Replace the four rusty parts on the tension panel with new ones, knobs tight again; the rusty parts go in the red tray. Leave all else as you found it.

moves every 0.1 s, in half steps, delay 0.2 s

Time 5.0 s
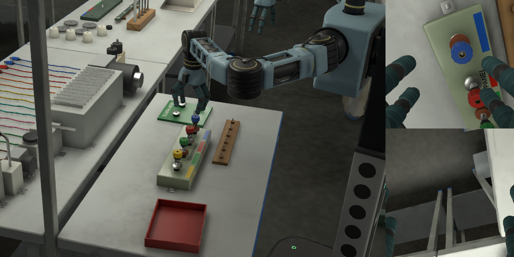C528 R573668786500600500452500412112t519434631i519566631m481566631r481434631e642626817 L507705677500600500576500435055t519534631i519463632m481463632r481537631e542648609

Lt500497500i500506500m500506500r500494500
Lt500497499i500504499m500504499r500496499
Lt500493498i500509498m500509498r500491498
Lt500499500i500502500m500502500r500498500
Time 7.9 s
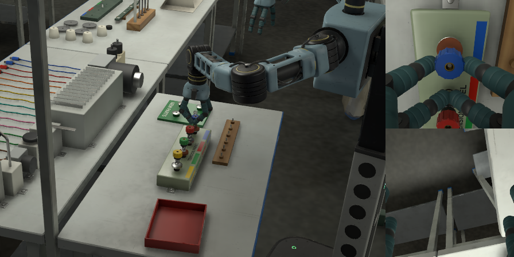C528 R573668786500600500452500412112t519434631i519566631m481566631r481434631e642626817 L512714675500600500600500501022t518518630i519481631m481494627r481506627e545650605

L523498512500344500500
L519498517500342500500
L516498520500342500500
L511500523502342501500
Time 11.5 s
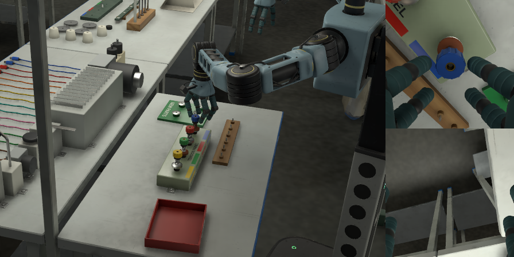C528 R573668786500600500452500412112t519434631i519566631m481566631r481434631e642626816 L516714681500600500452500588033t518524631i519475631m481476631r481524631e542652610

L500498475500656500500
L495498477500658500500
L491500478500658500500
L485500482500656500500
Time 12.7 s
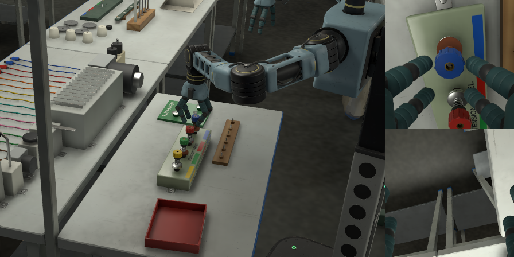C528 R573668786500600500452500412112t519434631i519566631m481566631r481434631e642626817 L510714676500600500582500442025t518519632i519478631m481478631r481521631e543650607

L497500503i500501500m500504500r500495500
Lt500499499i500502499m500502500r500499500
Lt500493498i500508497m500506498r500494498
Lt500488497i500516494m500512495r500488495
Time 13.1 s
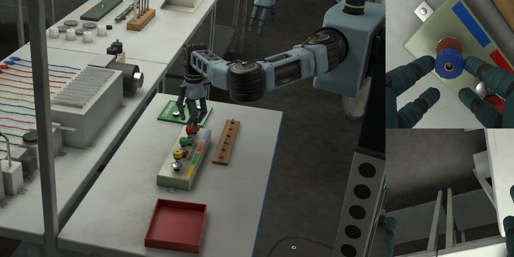C528 R573668786500600500452500412112t519434631i519566631m481566631r481434631e642626817 L508714677500600500556500417026t518520631i519479632m481483631r481516631e542650608

L503498499502492501500t500485495i500521492m500517493r500483492
L506498494502450501500t500487496m500513494
L512498489500402500500t500487495i500522492r500492496
L518498490500366500500i500521492m500506497
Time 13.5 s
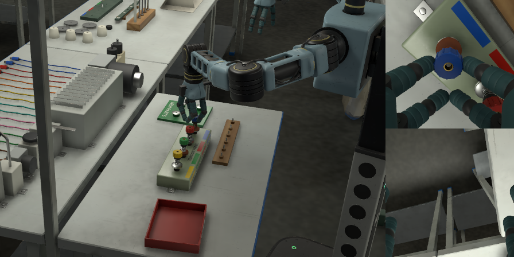C528 R573668786500600500452500412112t519434631i519566631m481566631r481434631e642626817 L509714676500600500562500421022t518518631i519480631m481494627r481506626e543650608

L522498491500350500500
L525498494500346500500
L525498500500344500500
L526498505500342500500
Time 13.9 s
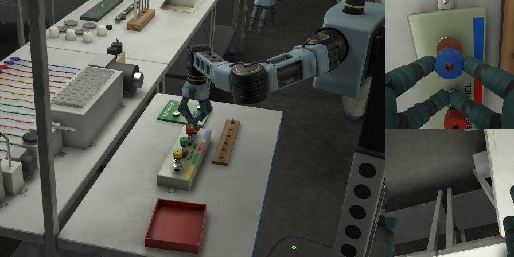C528 R573668786500600500452500412112t519434631i519566631m481566631r481434631e642626817 L512714675500600500599500489022t518518631i519480631m481494627r481506626e544650606

L524498510500342500500e497498503
L521498514500342500500
L517498519500342500500
L512498521500344500500
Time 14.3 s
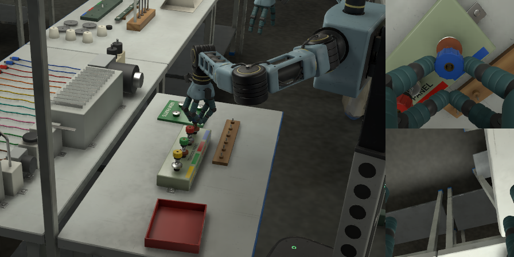C528 R573668786500600500452500412112t519434631i519566631m481566631r481434631e642626816 L516714676500600500570500571022t518518631i519480631m481494627r481506626e544650606

L507498522500344500500
L503498522502344501500
L497498522502342501500
L491498520500342500500
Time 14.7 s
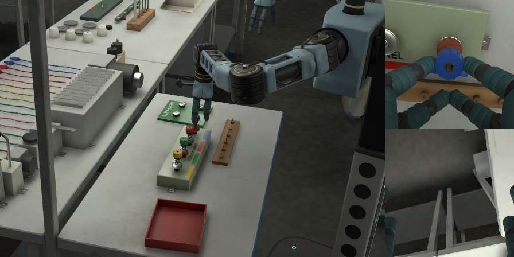C528 R573668787500600500452500412112t519434631i519566631m481566631r481434631e642626817 L517714680500600500489500599022t518518631i519481631m481494627r481506626e543652608

L487498519500342500500e486504523
L483498513500342500500
L480498510500344500500
L480498504500344500500
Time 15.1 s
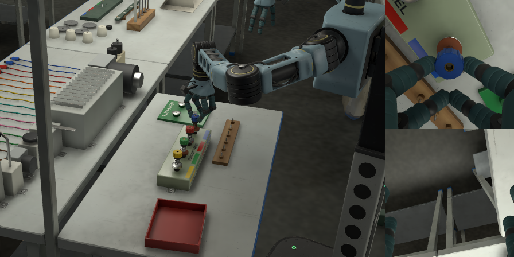C528 R573668786500600500452500412112t519434631i519566631m481566631r481434631e642626817 L514714683500600500415500553022t518518631i519480631m481494627r481506626e541653611

L479498499500344500500
L479498493500342500500
L481498489500342500500
L484498484500344500500
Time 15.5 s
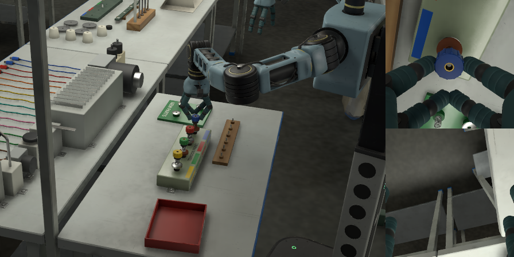C528 R573668786500600500452500412112t519434631i519566631m481566631r481434631e642626817 L510714684500600500406500467022t518518631i519480631m481494627r481506626e540654613

L488498481500344500500e505498491
L493498478500344500500e507494487
L497498478500352500500t500490497i500516495m500505498r500495498
L500498483500392500500t500497499i500505498m500502499r500498499
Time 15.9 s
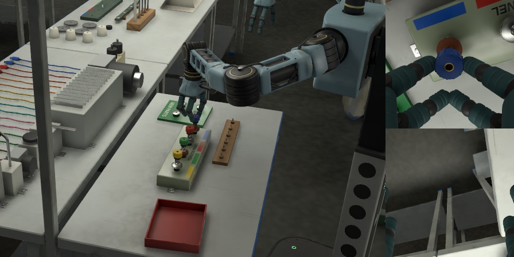C528 R573668786500600500452500412112t519434631i519566631m481566631r481434631e642626817 L508714681500600500467500406022t518518631i519480631m481494627r481506626e541654612

L501498492500448500500t500501500i500499500m500499500r500501500
L502498505500526500500t500503500i500497500m500497500r500503500
L503498516499592502500t500505500i500495500m500495500r500505500
L507498522499634502500t500506500i500495500m500489503r500512503
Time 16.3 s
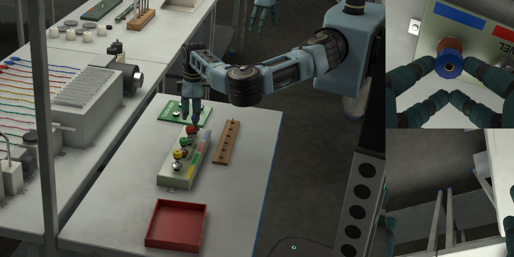C528 R573668786500600500452500412112t519434631i519566631m481566631r481434631e642626817 L508714679500600500506500400026t518520631i519478631m481492627r481507627e542654610

L512498521499650502500i500497500m500487503r500513503
L517498519500656500500t500501500i500500499m500489503r500512503
L520498515500656500500i500501500m500492502r500508502
L523500512500656500500e497494503
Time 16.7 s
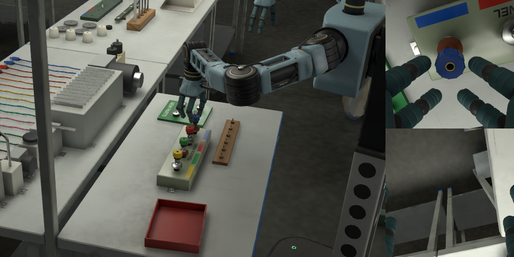C528 R573668786500600500452500412112t519434631i519566631m481566631r481434631e642626817 L509713682500600500433500426035t518526631i519475631m481481630r481519629e541654613

L527500507500656500500m500497501r500503501e497490501
L527500501500656500500
L527498495500656500500
L525498490500656500500
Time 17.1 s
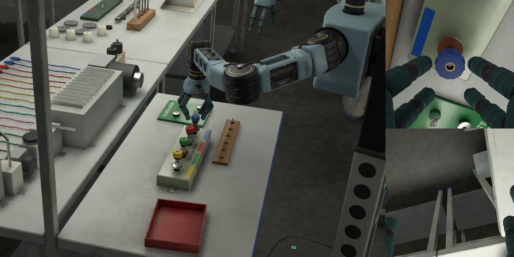C528 R573668786500600500452500412112t519434631i519566631m481566631r481434631e642626817 L512714684500600500400500506033t518525631i519475631m481476631r481524631e540653613

L522498484500658500500
L519500481500658500500
L514500477500656500500
L509500475500656500500
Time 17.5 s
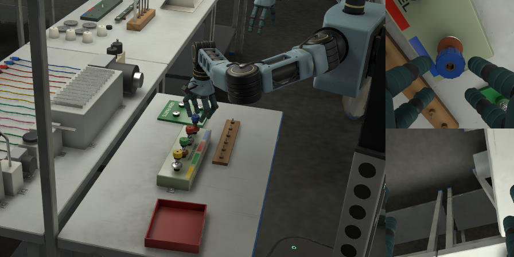C528 R573668786500600500452500412112t519434631i519566631m481566631r481434631e642626817 L516713682500600500443500582033t518525631i519475631m481476631r481524631e542652610

L503498473500656500500
L498498476500656500500
L493498477500656500500e506486489
L486498478500658500500
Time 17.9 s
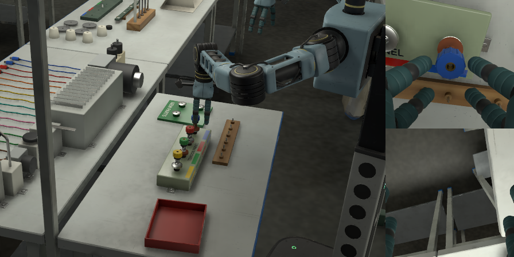C528 R573668786500600500452500412112t519434631i519566631m481566631r481434631e642626817 L517713678500600500528500596033t518525631i519475631m481476631r481524631e544651607

L483500483502658501500
L481498487500658500500
L479498493500656500500
L477498498499656502500
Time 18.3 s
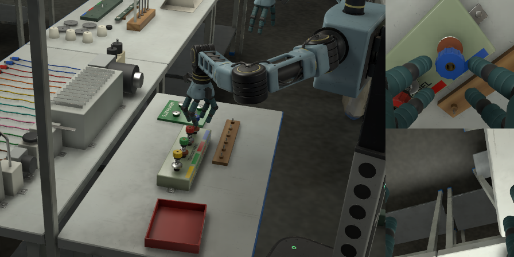C528 R573668786500600500452500412112t519434631i519566631m481566631r481434631e642626817 L514714675500600500593500538033t518525631i519475631m481476631r481524631e545650605

L477500505500656500500t500495500i500505500m500505500r500495500
L478500509500656500500t500490500
L483498513500648500500t500496500i500505500
L490498511501608503500t500501500i500505500m500505500r500496500
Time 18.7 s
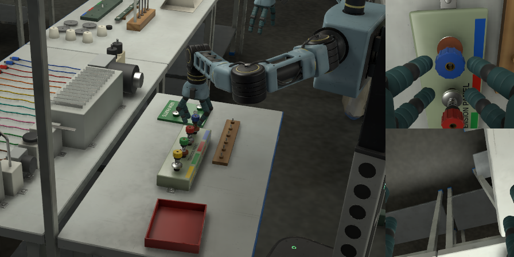C528 R573668786500600500452500412112t519434631i519566631m481566631r481434631e642626817 L510714675500600500588500452027t518521631i519478631m481479631r481521631e543650607

L495498507501560503500i500501500m500505500r500496500
Lt500497499i500504498m500502499r500498499
L503498499500506500500t500491498i500511496m500508497r500492497
Lt500486496i500518493m500514494r500485494
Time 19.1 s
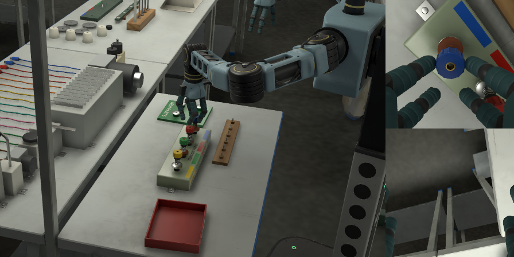C528 R573668786500600500452500412112t519434631i519566631m481566631r481434631e642626817 L508713677500600500556500417026t518521631i519480631m481484631r481517631e543650608

Lt500486495i500520492m500516493r500484493
Li500521492r500488495
L505498498500472500500t500487495i500522491m500507497
L510498491500426500500e505494493
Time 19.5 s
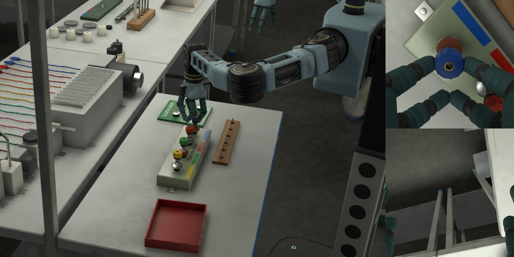C528 R573668786500600500452500412112t519434631i519566631m481566631r481434631e642626817 L508714677500600500556500417022t518518630i519480631m481494626r481506626e543650608

L517498489500382500500e505492491
L521498488500356500500
L524498491500346500500
L527498497500344500500i500521492
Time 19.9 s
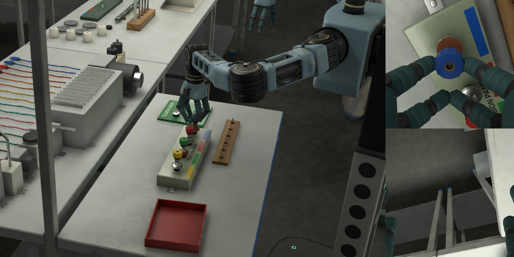C528 R573668786500600500452500412112t519434631i519566631m481566631r481434631e642626817 L510714675500600500590500457022t518518630i519481631m481494627r481506626e544649607

L527498503500344500500
L525498509500342500500
L523498512502342501500
L519498517502342501500
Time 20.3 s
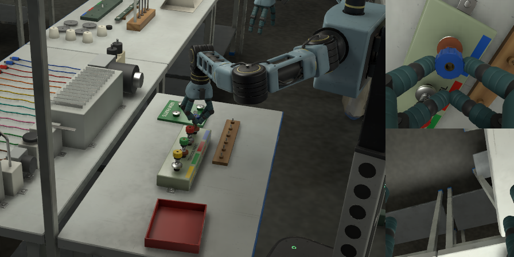C528 R573668786500600500452500412112t519434631i519566631m481566631r481434631e642626816 L514713675500600500590501543022t518519631i519481631m481494627r481506626e545650605

L514498520502344501500e491502514
L509498522501344498500e487502519
L504498525501342498500
L498498523500342500500
